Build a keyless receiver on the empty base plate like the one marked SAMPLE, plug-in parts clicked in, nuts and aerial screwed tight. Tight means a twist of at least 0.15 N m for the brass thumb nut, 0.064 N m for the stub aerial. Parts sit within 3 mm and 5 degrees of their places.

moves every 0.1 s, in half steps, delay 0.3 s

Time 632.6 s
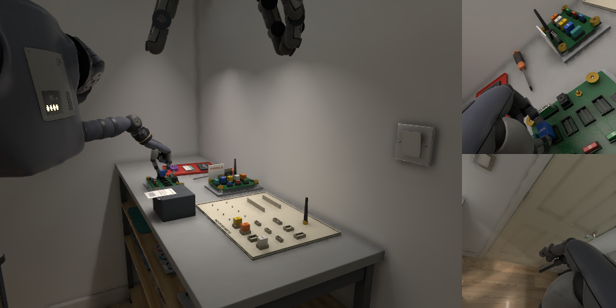C512 R493491323500600500600500505096t515488623i521606624m504606625r487607622l472604602e439475253 L427587562500600501410501457007t515468624i515438625m507455563r490458556l478458551e357538489

L500502500
hold
hold
hold
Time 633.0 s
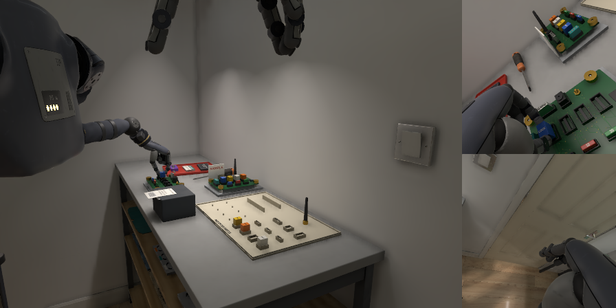C512 R493491323500600500600500505096t515488623i521606624m504606625r487607622l472604602e439475253 L426588561502600501409502458007t515468624i515438625m507455563r490458556l478458551e357539489

L500506500t503468485i506533484r500499500
L500510500
L500508500
hold
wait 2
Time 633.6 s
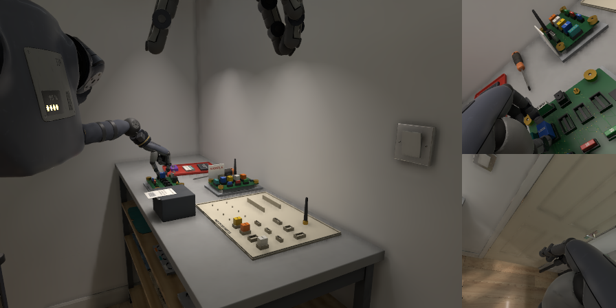C512 R493491323500600500600500505096t515488623i521606624m504606625r487607622l472604602e439475253 L426589561502600501409502458006t515468623i516438625m507455563r490457556l478458551e358539488

L498510499t504467484i506535482
L498514499t504466484
L497518500
L497520500
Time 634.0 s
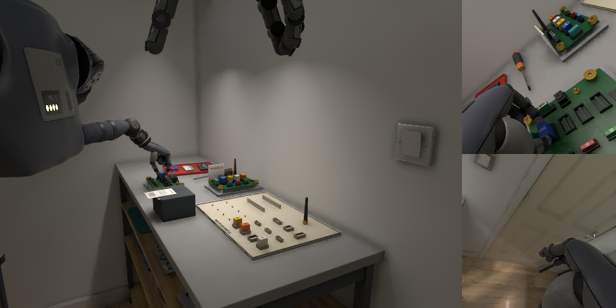C512 R493491322500600500600500505096t515488623i521606624m504606625r487607622l472604602e439475253 L426589561502600501409503458006t515468623i516438625m507455563r490457556l478458551e358539488

hold
hold
hold
L496522499t505461479i508540477
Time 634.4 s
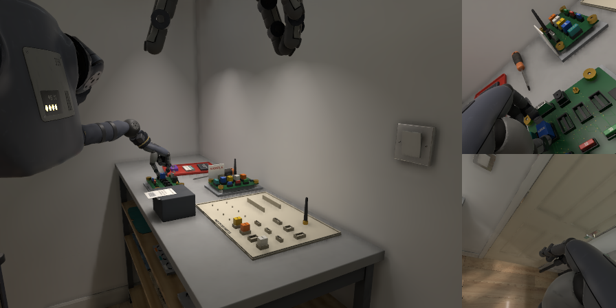C512 R493491322500600500600500505096t515488623i521606624m504606625r487607622l472604602e439475253 L426590561503600502409503458006t515468623i515438625m507455563r490457556l478458551e358540488

L493524500t506460478i509541476
L493526500i509541475
L493528500i509542475
hold
